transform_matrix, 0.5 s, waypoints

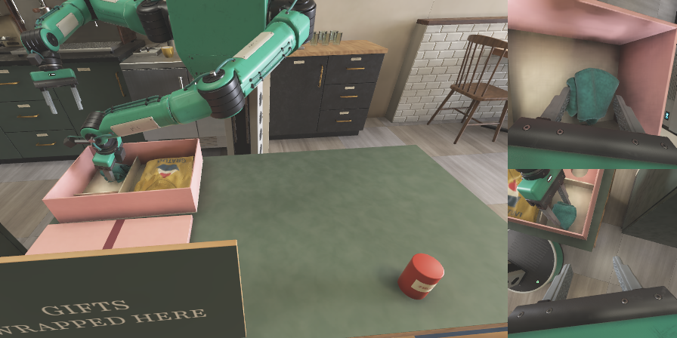R 359 -495 218, 30 22 -93, 66 -75 3, 65. L 434 -324 39, -24 -32 -92, -94 -18 31, 69. Base. Camera 985 304 541, -77 -18 -61, -21 98 -2
right matrix: 0.686 0.665 0.296 0.359 0.627 -0.747 0.224 -0.495 0.370 0.032 -0.929 0.218; gripper: 0.065
left matrix: 0.259 -0.935 -0.242 0.434 -0.932 -0.177 -0.316 -0.324 0.253 0.307 -0.918 0.039; gripper: 0.069
base: 0.000 0.000 0.000

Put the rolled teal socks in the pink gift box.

right matrix: 0.686 0.665 0.296 0.359 0.627 -0.747 0.222 -0.495 0.369 0.033 -0.929 0.218
left matrix: 0.258 -0.935 -0.242 0.452 -0.932 -0.176 -0.316 -0.300 0.253 0.307 -0.917 0.107; gripper: 0.072
